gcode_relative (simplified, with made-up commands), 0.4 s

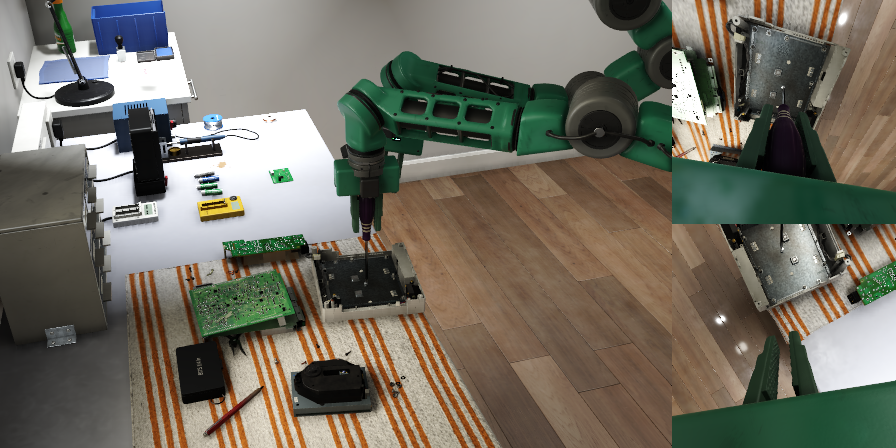R 438 -286 110, 27 38 -88, 94 -30 16, 15. L 528 -131 133, 0 0 -100, -99 13 0, 29. Camera 870 1030 893, -20 -83 -53, -97 25 -2

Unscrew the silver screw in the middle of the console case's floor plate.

T2 G91 G1 X0.1 Y0.7 Z6.4 A-0.3 B0.0 C-23.5 S0.3
